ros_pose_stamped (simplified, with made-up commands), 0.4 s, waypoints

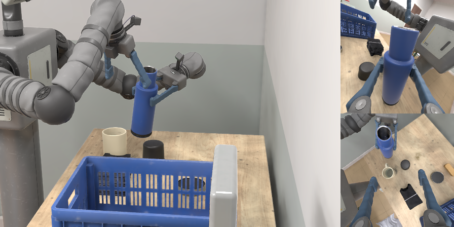R 422 -73 1199, 9 45 -89, 94 -32 -6, 124. L 432 101 1093, -53 -81 -26, -84 48 25, 70. Camera 880 -1697 1656, -19 93 -32, 98 20 0
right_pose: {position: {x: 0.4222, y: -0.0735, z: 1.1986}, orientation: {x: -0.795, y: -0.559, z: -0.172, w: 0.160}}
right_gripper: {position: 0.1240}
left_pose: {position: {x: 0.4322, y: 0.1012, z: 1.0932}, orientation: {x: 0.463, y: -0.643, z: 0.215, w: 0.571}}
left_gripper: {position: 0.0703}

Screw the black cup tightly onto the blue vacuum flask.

right_pose: {position: {x: 0.4661, y: -0.0256, z: 1.1101}, orientation: {x: -0.783, y: -0.614, z: -0.074, w: 0.062}}
left_pose: {position: {x: 0.5423, y: 0.0741, z: 1.0907}, orientation: {x: 0.398, y: -0.660, z: 0.305, w: 0.560}}
left_gripper: {position: 0.0607}
